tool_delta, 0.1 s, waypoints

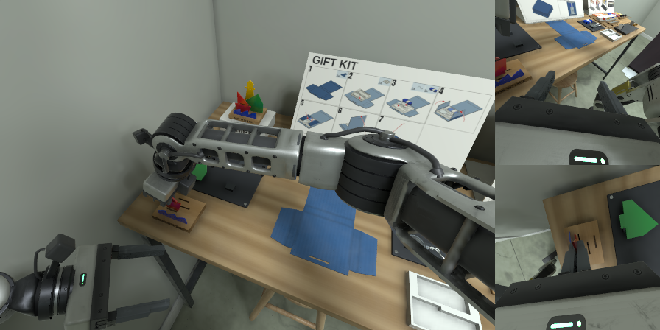R -177 444 326, -31 94 13, 39 0 92, 3. L -149 425 148, 87 40 28, 31 1 -95, 82. Base. Head 0 46. Camera 517, 0 72 69, 100 0 0

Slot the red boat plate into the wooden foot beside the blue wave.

R504502517500500500498 L500500500499500500500 B500500500 E503495
